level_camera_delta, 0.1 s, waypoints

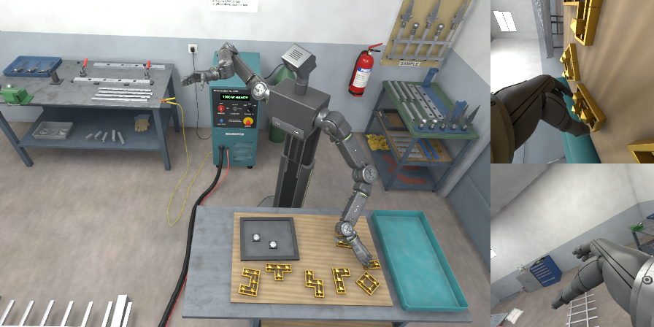R -216 774 1254, -38 24 -89, -92 -13 36, 81, tips 13 -10 103, 18 89 104, 3 90 105, -11 90 102, -24 88 86. L 650 1401 737, 73 68 6, -8 0 100, 42, tips 13 -2 105, 13 -76 106, 5 -37 62, -8 -33 55, -18 -33 49. Base. Camera 1446, 3 71 70, 100 -4 0

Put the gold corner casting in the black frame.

R500500501500500500500 L500506500499500500495t500496499i500504499m500501501r499500501l501500501 B500500500
